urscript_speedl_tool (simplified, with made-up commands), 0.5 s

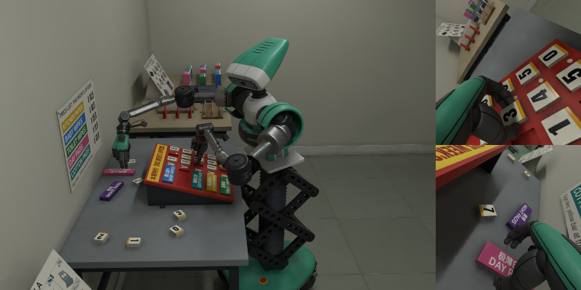R -462 909 1853, 0 100 -1, -3 -1 -100, 57, tips 15 11 124, 24 82 126, 7 83 125, -10 40 66, -21 39 59. L -104 883 1835, -25 97 0, 0 0 -100, 31, tips 15 -24 124, 23 -70 125, 6 -70 125, -10 -43 56, -22 -41 51. Base. Camera 967, -1 41 91, 100 2 0

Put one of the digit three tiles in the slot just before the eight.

right: speedl(in_tool([-0.013, 0.009, 0.023, 0.00, 0.00, 0.00]), a=5)
right: rq_move(103)
right: set_thumb([0.000, 0.000, 0.000])
right: set_index([0.000, 0.000, 0.000])
right: set_middle([0.000, 0.000, 0.000])
right: set_ring([0.000, 0.000, 0.000])
right: set_little([0.000, 0.000, 0.000])
left: speedl(in_tool([0.001, 0.000, 0.002, 0.00, 0.00, 0.00]), a=5)
left: rq_move(212)
left: set_thumb([-0.003, 0.026, 0.007])
left: set_index([0.001, -0.012, 0.002])
left: set_middle([0.000, -0.011, 0.004])
left: set_ring([0.000, 0.000, 0.000])
left: set_little([0.000, 0.000, 0.000])
set_base([0.000, 0.000, 0.000])
